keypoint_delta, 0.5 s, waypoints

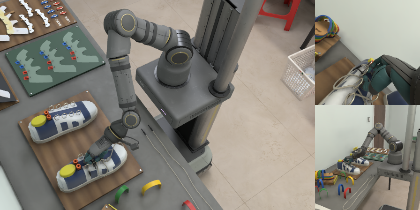R -118 1201 537, -28 93 -24, -77 -36 -52, 4, tips 15 27 91, 15 52 92, 5 37 59. Base. Camera 2103, 8 83 55, 100 -9 0

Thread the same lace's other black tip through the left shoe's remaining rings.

R542485448447480600440477595t500501500i500500500m500500503
